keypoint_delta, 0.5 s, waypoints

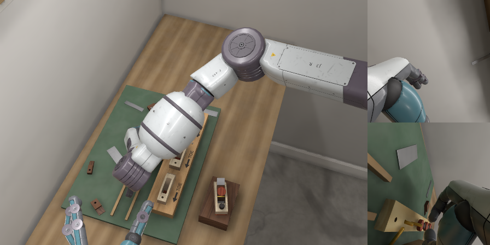R -81 1062 699, 63 54 57, -67 0 74, 6, tips 24 40 133, 26 77 135, 9 54 93. L -137 702 299, 5 -17 98, 100 -1 -5, 119, tips 22 14 152, 30 -130 154, 6 -130 154. Base. Camera 1130, 1 81 58, 100 -1 0

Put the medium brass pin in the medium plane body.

R500520496497500504503500497t500500500i500500500m500501499 L500500500 B500500500
